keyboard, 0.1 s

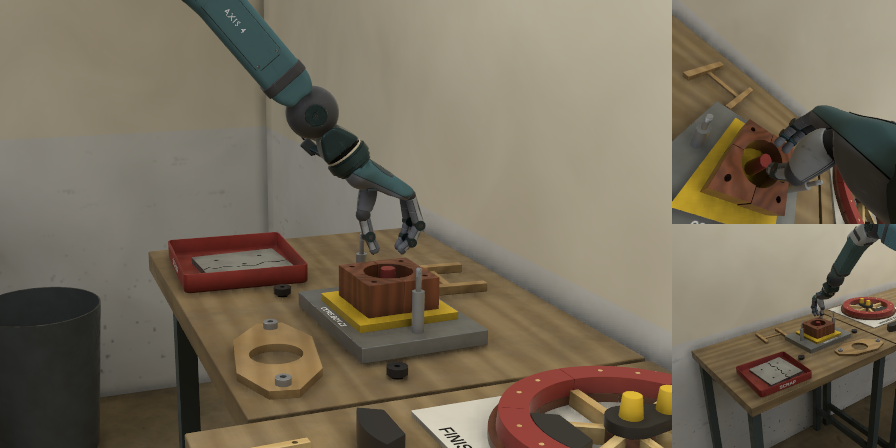R 77 380 1380, 1 100 0, 98 -1 19, 25, tips 15 27 124, 24 67 125, 7 67 125. Base. Camera 1361, 0 24 97, 100 0 0

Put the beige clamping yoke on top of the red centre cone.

> a3 r5 s2
